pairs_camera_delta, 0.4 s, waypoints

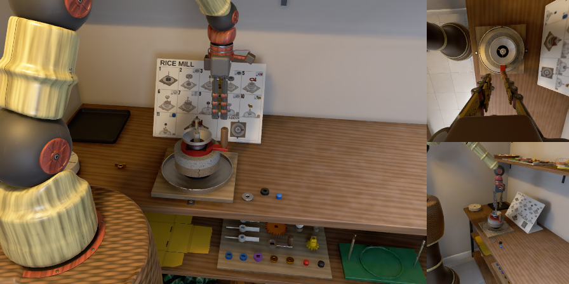R 21 -98 1204, -1 84 54, 11 -53 84, 32. Base. Camera 840, 1 -84 -54

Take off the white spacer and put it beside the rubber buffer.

position x=-71 y=+10 z=+39 rotation rx=+0.0 ry=-0.2 rz=+0.4 | base forward=+0 left=+0 turn_left=+0.0
